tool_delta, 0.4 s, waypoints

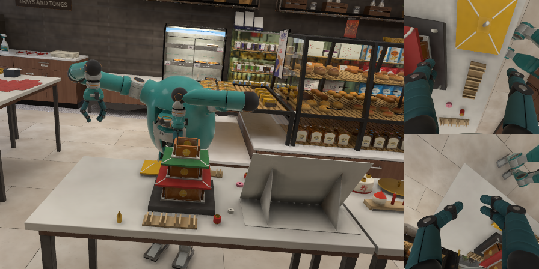R -465 465 1477, 0 100 0, 78 0 63, 31, tips 0 -24 145, 12 23 146, -12 24 146. L -70 541 1403, 0 100 0, -10 0 100, 126, tips 0 75 146, 12 -74 147, -12 -74 147. Base. Camera 678, 3 32 95, 100 -8 0

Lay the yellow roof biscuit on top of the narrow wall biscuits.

R500500500500500500501t500499500i500500500m500500500 L565522525500500509500t500500500i500500500m500500500 B500500500
